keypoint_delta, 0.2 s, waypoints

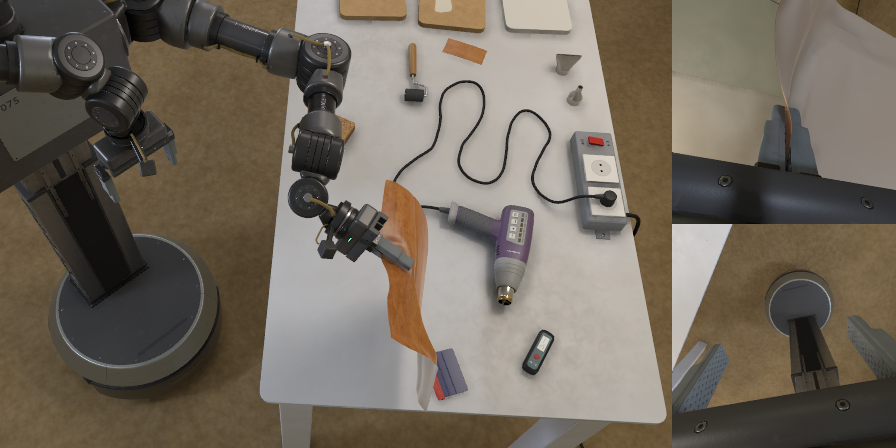R -290 1061 696, 0 100 0, -74 0 -68, 110. L 176 1134 572, 84 27 -47, -30 95 1, 2. Camera 1543, 4 87 50, 100 -5 0

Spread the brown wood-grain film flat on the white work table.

R501500501500500500500500500 L521497555497509503496518503
